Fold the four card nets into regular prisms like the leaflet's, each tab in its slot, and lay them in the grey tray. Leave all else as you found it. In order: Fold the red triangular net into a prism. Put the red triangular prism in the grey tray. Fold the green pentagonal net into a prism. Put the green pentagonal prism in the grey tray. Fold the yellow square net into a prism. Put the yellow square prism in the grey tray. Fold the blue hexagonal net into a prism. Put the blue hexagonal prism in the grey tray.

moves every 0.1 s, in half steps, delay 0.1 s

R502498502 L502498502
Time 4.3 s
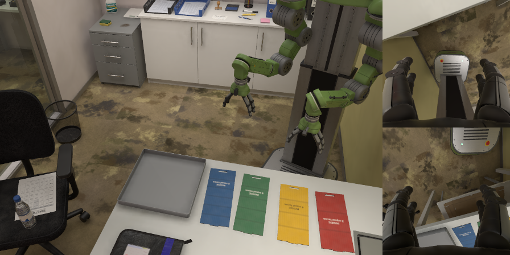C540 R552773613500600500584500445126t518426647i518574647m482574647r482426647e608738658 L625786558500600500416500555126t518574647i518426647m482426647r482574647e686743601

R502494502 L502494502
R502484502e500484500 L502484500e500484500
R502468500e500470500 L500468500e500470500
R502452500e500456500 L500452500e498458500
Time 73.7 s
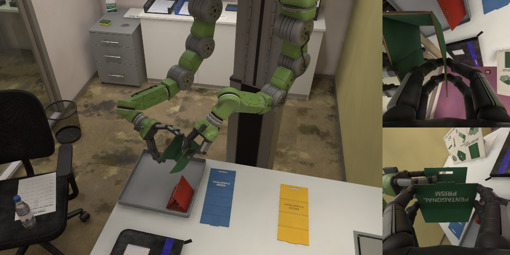C540 R472737504573530438442574467113t519435648i518564648m482564647r482435647e481717598 L492736492441574467565519427000t518504646i518492646m482494646r482507646e580721560

R469498559510488506500 L502500502468540483500
R479502552512486506500 L502498500466542481500
R506514522512484506500 L504498498464544479500t500479487
R534520491512484506500 L506500498462546479500
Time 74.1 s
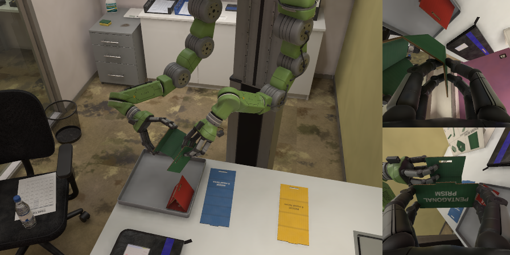C540 R466737516576536446441574468113t519435647i518564648m482564648r482435648e478715599 L491735492441574467543495410000t518503645i518490646m482494646r482507646e580721560

R549522471514484508500 L506500498460548479500
R551520463514484508500 L504498500460550477500
R551516457512484508500 L504498500460550477500
R547514455512486506500 L502498502462548479500i500533479
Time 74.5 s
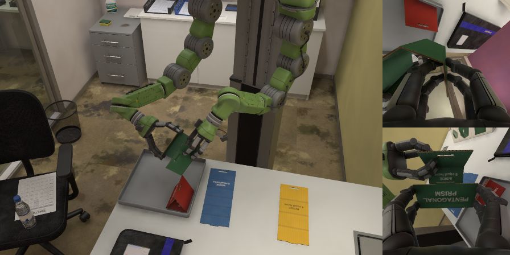C540 R474742511579544457442574467113t519435647i518564648m482564647r482435648e478713594 L492736492441574467509466406000t519503646i518491646m482494646r482507646e580722560

R531506463510488506500 L502498502468538483500
R517498474508492506500 L502498502476530487500
R508496484506494504500 L502498502482520492500
R506496490504496502500 L502498502488514494500
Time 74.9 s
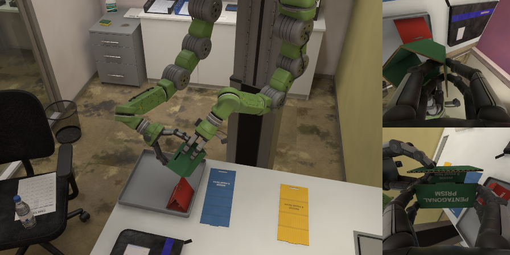C540 R480744504581549467442574467113t519435647i518564648m482564647r482435648e478709585 L492736492441574467479447418000t519503646i518491646m482494646r482507646e580722560

R504496496502498502500 L502498502494508496500
hold
hold
hold
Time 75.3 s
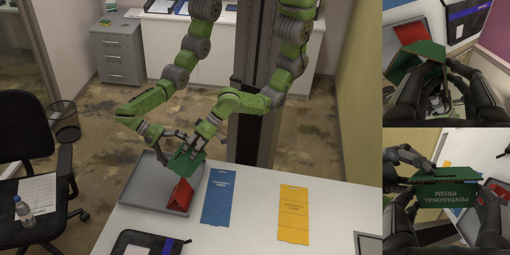C540 R481743502581550470441574467113t519435647i518564648m482564647r482435648e477707583 L492736492441574468472444422000t519503646i518491646m482494646r482507646e580723560

Re496506494
hold
hold
hold
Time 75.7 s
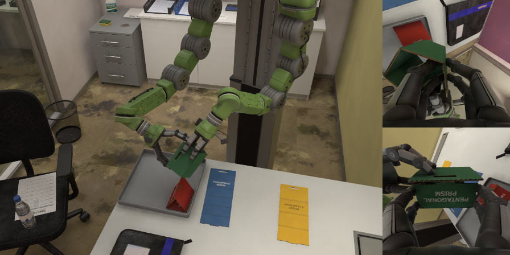C540 R481743502581550469441574467113t519435647i518564648m482564647r482435648e477708583 L492736492441574468472444422000t519503646i518491646m482494646r482507646e580723560

R496494500508490504500 L502498502498502500500
R494492498514482508500
R494490496512486508500 L502498500496504498500
R498496498506494504500 L502500500496504498500t500480488
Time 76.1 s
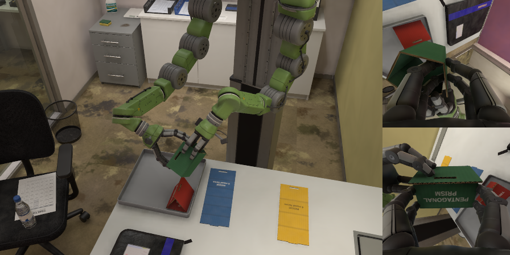C540 R480742502581554478442574467113t519435647i518564648m482564647r482435648e475704579 L492735492441574467472443423000t519503646i518491646m482494646r482507646e580723560

R500496498502498502500 L502498502496504498500
R502496500502498502500 L504498504494506498500
R502494498502498502500 L502496504494506496500
R502494496502498502500 L502498502494506496500
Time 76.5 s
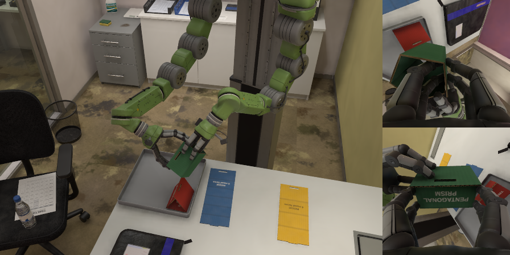C540 R480742501581555481441574467113t519435647i518564648m482564647r482435648e474701576 L492736492441574467468442425000t519503646i518491646m482494646r482507646e580723560

R500494494502498502500 L502498500494508498500i500534478r500465477
R500496494502498502500 L502500502494508498500
Rm500459500r500546500 Li500533479
hold
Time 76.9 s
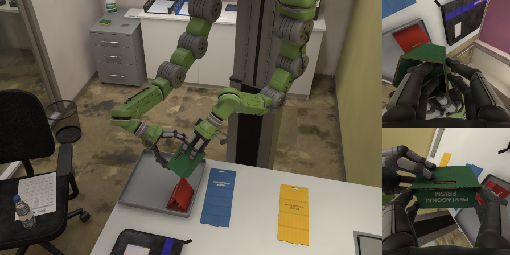C540 R480742500581556482441574467113t518434647i518564648m482564648r482435648e474699574 L492735492441574467464440429000t519503646i518491646m482495646r482508647e580723560

R502498504 L504500504502498500500
R502498508500502500500 L504500504504496500500
hold
hold
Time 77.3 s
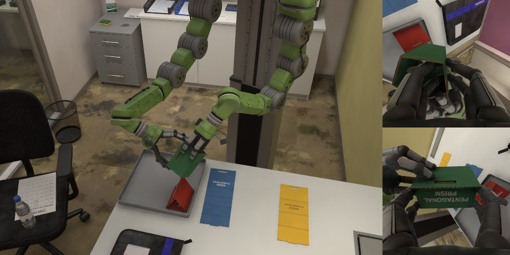C540 R480742501581556481441574467113t519435647i518564648m482564647r482435648e474700575 L492736492441574467466441427000t519503646i518491646m482495646r482508647e580723560

L502498502500500500500i500534478r500464476
R502500502
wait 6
L502496502
hold
hold
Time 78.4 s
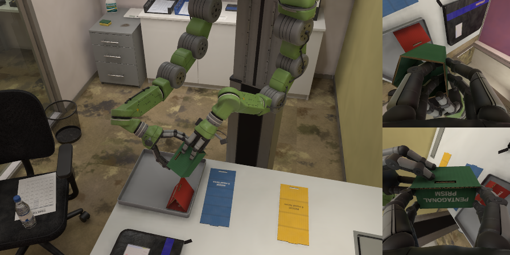C540 R480742501581556481441574467113t519435647i518564648m482564647r482435648e474700575 L492736492441574468466441427000t519503646i518491646m482495646r482507647e580723560

Lt499485492i500527485m500526485r500471483
Lt500495498i500510496m500509496r500489496
Lt500501500i500499500m500499500r500501500
Li500499500r500501500
Lt500502499i500499499m500499499r500502499
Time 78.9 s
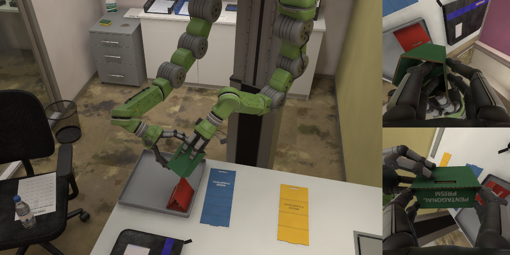C540 R480742501581556481441574467113t519435647i518564648m482564647r482435648e474700575 L492735492441574468466441427000t519505647i518489647m482493647r482509647e580723560

Lt500502499i500499499m500499499r500502499
Lt500507500i500496499m500494499r500505499
Lt500512501i500489500m500487500r500510500
Lt500517501i500481500m500483500r500514500
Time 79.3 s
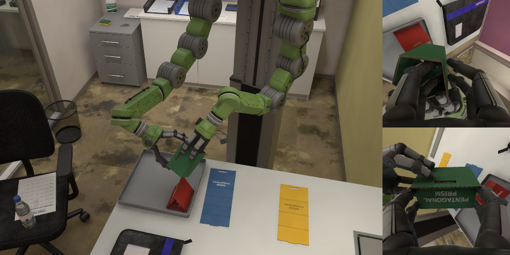C540 R480742501581556482441574467113t519435647i518564648m482564647r482435647e474700575 L492735492441574467466441427008t519509646i518485646m482490646r482512646e580723560

Lt500516500m500484500r500514500
Lt500511500i500491500m500490500r500510500
Li500499500
Li500503500
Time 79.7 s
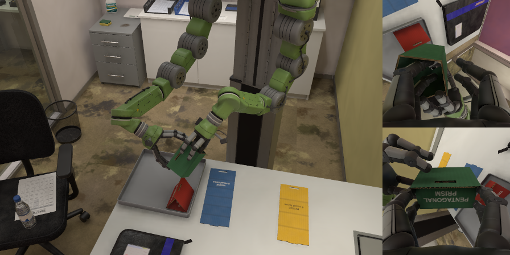C540 R480742501581556482441574467113t519435647i518564648m482564647r482435647e474700575 L492735492441574467466441427042t519527646i518469646m482473646r482527646e580723560

L504498500
L508496502
L516488504
L524480509
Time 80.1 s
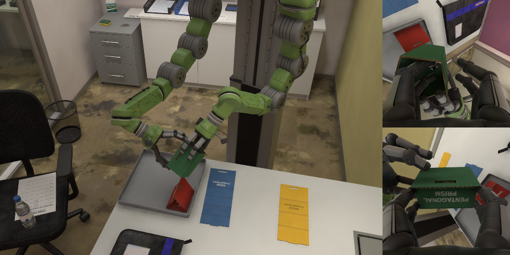C540 R480742501581556482441574467113t519435647i518564648m482564647r482435647e474700575 L493735492441574467466441427040t519528647i518472646m482472646r482528647e580723560

L534466517
Re498496498 L540452523e510500506
L543444527e508498506
R502500506500502500500 L544448523500498500500
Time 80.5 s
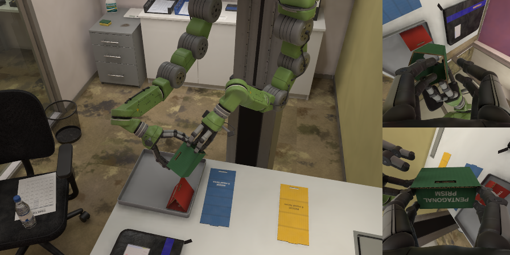C540 R480742501581556482441574467113t519435647i518564648m482564647r482435647e474700575 L499727495441574467466441427040t519528647i518472646m482472646r482528647e582722562

R504508514498506506500 L542476507504492498500
R507518526498512512500 L540510489508486496500
R511528540498518520500 L545534471514476496500
R513536550497522526500 L555546463516470496500
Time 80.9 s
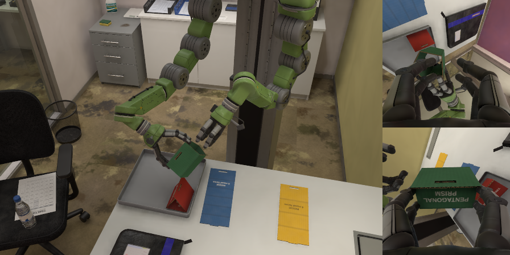C540 R480745504576560476435570470113t519435647i518564648m482564647r482435647e477704580 L508725495444576466471444423040t519528647i518472646m482472646r482528647e585722563

R515540556495524528500 L561550459518466496500
R515540556495524528500 L561548459518464496500
R515540556495524528500 L561548459518464496500
R515542554495524530500 L561550459516466494500
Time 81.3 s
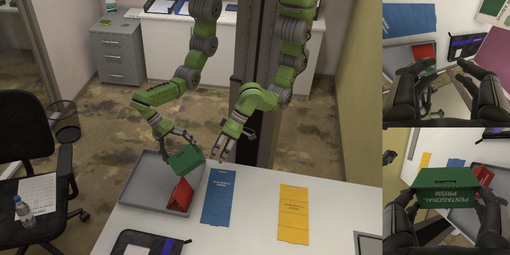C540 R482753514557573463418554481113t519435647i518564648m482564647r482435647e489718598 L520735487455582464490455411040t519528647i518472646m482472646r482528647e587722564

R515542554495524530500 L561550463516466494500
R515542554495524528500 L563550467516464496500
R515542554495524528500 L565548471516464496500
R517544554497524528500 L567548477516464496500
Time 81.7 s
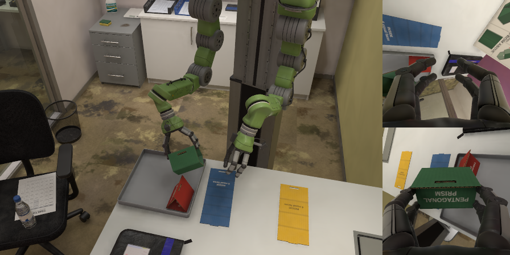C540 R484762525533581452407536495113t519435647i518564648m482564647r482435647e503725616 L533746479465587465512467406040t519528647i518472646m482472646r482528647e588723563

R517544554497524530500 L568548481516464496500
R515544554495524530500 L568548487516464496500
R515544554495524530500 L570546490516464496500
R513542554495524528500 L570548492516464496500
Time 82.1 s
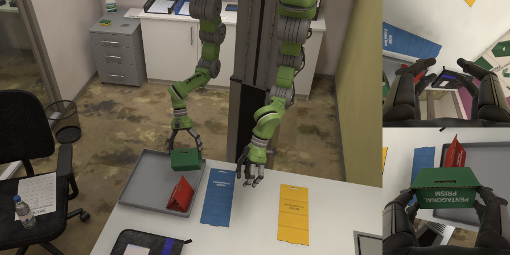C540 R486771536507584447402516511113t519435647i518564648m482564647r482435647e515727635 L547756475476592468534478409040t519528647i518472646m482472646r482528647e589723563

R511536544495520524500 L570548494516464496500
R509528534496516520500 L568544495514466496500
R506514518r500547500 L558538499512472496500
R502504508 L544530501508478498500
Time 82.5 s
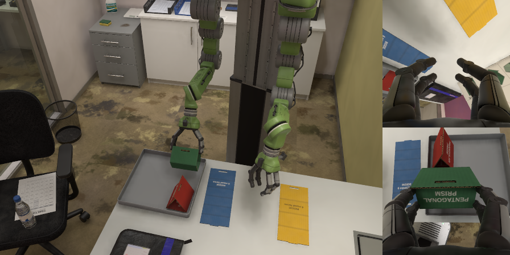C540 R488778544487582445403500523113t519435647i518564648m482564647r482435647e518725651 L562766474484595474556487418040t519528647i518472646m482472646r482528647e590723563

L524514501504488498500
hold
L500498502
L500498502500500500500
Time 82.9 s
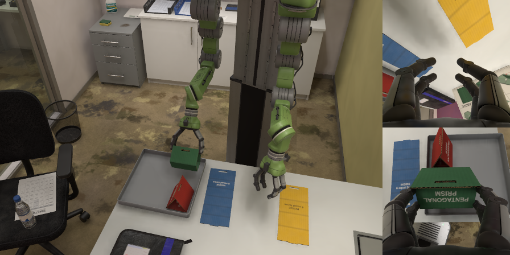C540 R488778544487582445403500524113t519435647i518564648m482564647r482435648e518725653 L566769474487596476561489422040t519528647i518472646m482472646r482528647e591724563

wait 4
L500500502
L498500502
hold
hold
hold
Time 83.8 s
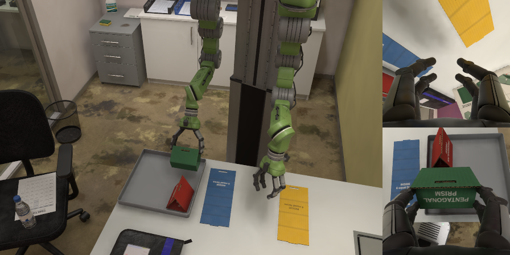C540 R488778544487582445403500524113t519435647i518564648m482564647r482435648e518725653 L566769474487596476561489422040t519528647i518472646m482472646r482528647e591724563

R500510502 Lt500506500i500494500m500494500r500506500
R500524500 Lt500511500i500488500m500488500r500512500
R500538500 Lt500516500i500483500m500483500r500516500
R502544500 Lt500518500i500482500m500481500r500518500
R500540500500500500500 Lt500518500i500481500m500481500r500519500
